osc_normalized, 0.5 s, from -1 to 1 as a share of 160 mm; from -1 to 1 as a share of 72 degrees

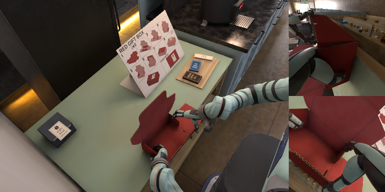R 401 -32 63, 0 17 -99, 100 -1 0, 81, tips 8 -6 102, 18 110 90, 4 109 92. L 463 147 30, 72 0 -70, 1 100 0, 12, tips 13 -29 103, 18 -54 104, 3 -53 105. Base. Camera 237 406 853, 42 -47 -78, -80 -60 -7

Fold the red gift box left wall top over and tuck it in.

[0.000, 0.000, 0.000, 0.000, 0.000, 0.000, -1.00, 0.000, 0.000, 0.000, 0.000, 0.000, 0.000, 0.000, 0.000, 0.000, 0.000, 0.000, 0.000, 0.000, 0.000, 0.000, 1.00, 0.006, -0.048, -0.022, -0.001, 0.037, -0.011, 0.005, 0.018, -0.009, 0.000, 0.000, 0.000]
